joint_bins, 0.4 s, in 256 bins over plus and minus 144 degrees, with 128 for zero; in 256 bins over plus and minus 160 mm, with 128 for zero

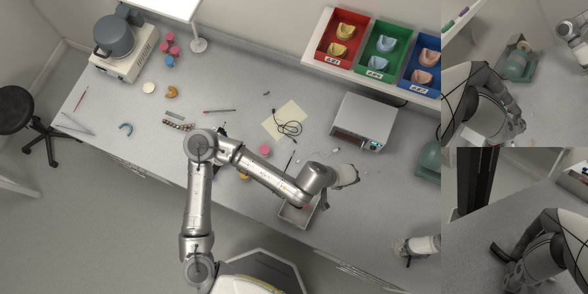R joints 34 70 -49 69 -67 95 74, 463 -462 4, -24 -9 -97, -33 95 0, 0, tips 18 41 122, 19 60 123, 7 47 73, -11 44 66. L joints 104 46 -74 123 76 -60 62, 534 -90 360, 2 -6 -100, -67 74 -6, 0, tips 17 -39 134, 18 -61 135, 7 -48 68, -11 -47 60. Torso joints 750. Base. Camera 192 38 1599, 23 23 -95, 43 -90 -12

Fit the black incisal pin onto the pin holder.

128 129 128 129 128 128 128 0 130 137 123 131 119 122 128 128 126 128 129 126 128 128 128 128 128 128 128 0 128 128 128 128 128 128 128 128 128 128 128 128 128 128 128 128
